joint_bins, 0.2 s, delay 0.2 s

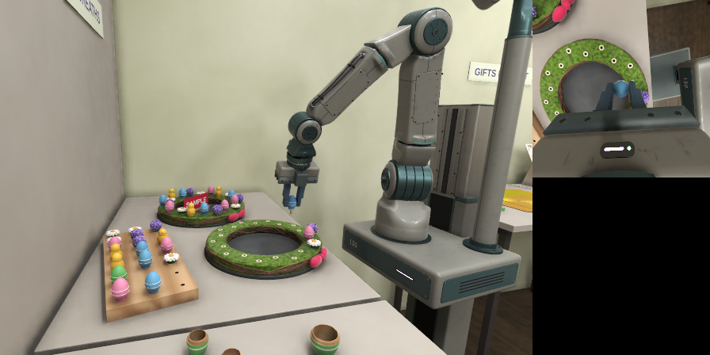R joints -65 12 -80 136 -10 40 92, 362 -118 123, -4 -31 -95, -99 15 -1, 27. Torso joints 464. Base. Camera 753 641 358, -37 -91 -19, -93 37 3

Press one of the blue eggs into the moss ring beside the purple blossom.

145 135 143 133 136 117 121 35 128 128 128 128
